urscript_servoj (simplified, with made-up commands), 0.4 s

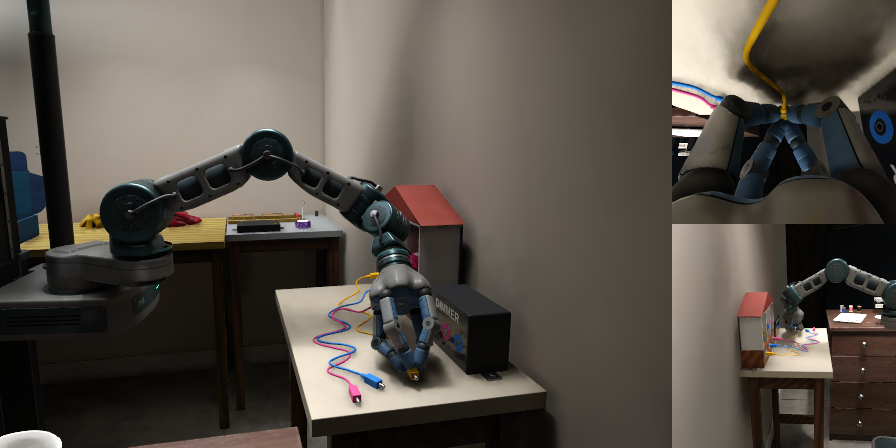R joints 28 -31 59 69 58 33 3, 682 -307 36, 4 -71 -70, 73 -46 50, 9, tips 0 -18 155, 17 0 156, 0 10 158, -7 0 158. Torso joints 535. Base. Camera 515 -1008 371, 7 98 -17, 100 -7 0
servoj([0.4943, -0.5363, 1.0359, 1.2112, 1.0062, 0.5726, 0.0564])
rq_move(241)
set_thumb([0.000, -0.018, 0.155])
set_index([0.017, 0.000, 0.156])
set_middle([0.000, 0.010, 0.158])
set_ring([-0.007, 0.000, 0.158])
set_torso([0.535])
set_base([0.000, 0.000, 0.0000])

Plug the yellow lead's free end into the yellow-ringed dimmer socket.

servoj([0.7007, -0.8312, 0.7969, 1.5746, 0.8722, 0.3802, 0.0776])
rq_move(255)
set_thumb([0.000, -0.002, 0.146])
set_index([-0.009, 0.000, 0.139])
set_middle([0.000, -0.020, 0.136])
set_ring([0.022, 0.000, 0.135])
set_base([0.000, 0.000, 0.0001])
